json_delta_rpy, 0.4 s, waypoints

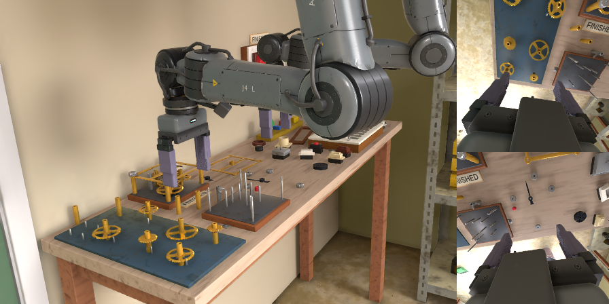R 306 -184 151, 0 0 -100, 0 -100 0, 94. L 306 186 152, 0 0 -100, 0 -100 0, 94. Base. Camera -260 836 455, 55 -78 -30, -82 -56 -6

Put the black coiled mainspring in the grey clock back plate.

{"right": {"position": {"x": -14.8, "y": -53.3, "z": -20.8}, "grip": 0.65}, "left": {"position": {"x": 29.0, "y": -8.5, "z": -47.6}, "grip": 0.57}}
